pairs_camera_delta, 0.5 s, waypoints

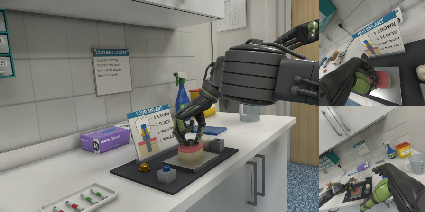R 455 -223 845, -72 56 -40, -53 -7 85, 96, tips 15 -12 123, 21 106 124, 4 106 125, -13 107 122, -28 104 102. L 94 102 743, 8 99 14, 99 -5 -16, 18, tips 15 -30 124, 24 -64 126, 6 -63 124, -10 -40 61, -21 -39 55. Camera 292, -7 -99 -14

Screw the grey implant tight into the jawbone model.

R: position x=-1 y=+0 z=+0 | L: position x=-2 y=-1 z=-1 rotation rx=+4.7 ry=+57.1 rz=+8.1 grip=-15 thumb thumb_x=+1 thumb_y=-9 thumb_z=-3 index index_x=-1 index_y=+7 index_z=-2 middle middle_x=+0 middle_y=+3 middle_z=-1 ring ring_x=+0 ring_y=-1 ring_z=-3 little little_x=+0 little_y=-1 little_z=-2
